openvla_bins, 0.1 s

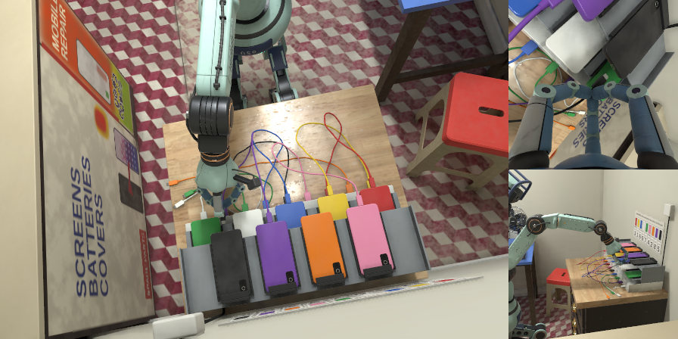R -77 89 936, 1 76 65, -85 35 -39, 0, tips 0 -11 133, 7 2 132, -5 2 134. Base. Camera 1054, -7 -28 -96

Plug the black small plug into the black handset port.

128 129 128 128 128 128 0 128 127 129 129 128 128 127 128 128 128 128 128
